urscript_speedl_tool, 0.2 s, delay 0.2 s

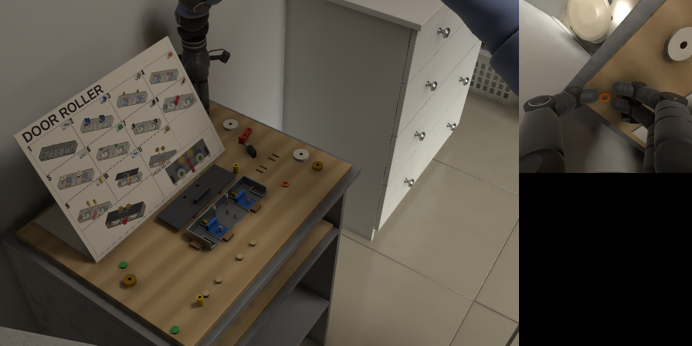R -158 1005 1306, 0 100 -1, 9 -1 -100, 19, tips 0 -21 158, 15 20 160, -15 20 160. Base. Camera 1023, 0 69 72, 100 0 0

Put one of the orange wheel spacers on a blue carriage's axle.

speedl(in_tool([-0.001, -0.001, 0.002, 0.00, 0.00, 0.00]), a=5)
rq_move(240)
set_thumb([0.000, 0.025, -0.005])
set_index([0.000, -0.022, -0.003])
set_middle([0.000, -0.026, -0.001])
set_base([0.000, 0.000, 0.00])
